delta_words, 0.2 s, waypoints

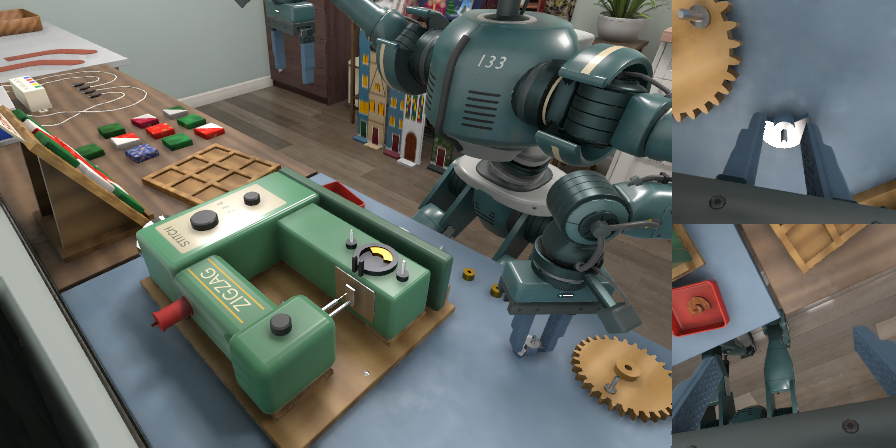R -87 235 855, 0 100 0, -53 0 85, 110. L 253 450 360, 0 100 0, -100 0 0, 30. Base. Camera 471, -1 58 81, 100 1 0

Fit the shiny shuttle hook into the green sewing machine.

L right 0 close 30 B500500500
